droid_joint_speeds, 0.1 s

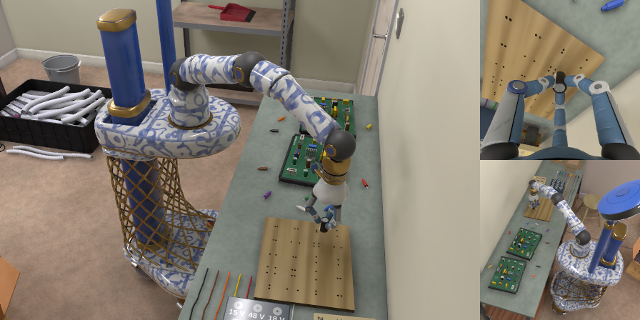R joints 36 61 0 49 -1 70 -40, 565 -370 96, -1 0 -100, 100 7 -1, 19, tips 0 -18 146, 15 8 146, -15 9 146. Torso joints 539. Base. Camera 517 -1237 940, -17 78 -61, 98 22 0

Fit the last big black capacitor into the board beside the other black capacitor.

[0.01, 0.03, 0.00, -0.05, 0.00, 0.02, -0.01, 0.97, 0.000, 0.000, 0.000, 0.000, 0.000, 0.000, 0.000, 0.000, 0.000, 0.000, 0.001, 0.181, 0.00]
